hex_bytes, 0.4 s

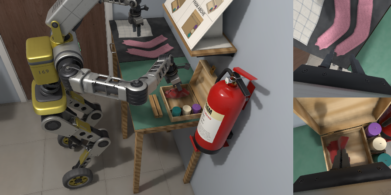R 229 907 954, 46 89 4, 20 -5 -98, 3. L -13 848 1389, 8 100 4, 47 0 -88, 49. Base. Camera 991, 4 72 69, 100 -6 0

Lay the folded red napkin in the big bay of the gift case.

74897698D76080B7FCF238008008008008008008D3800800800
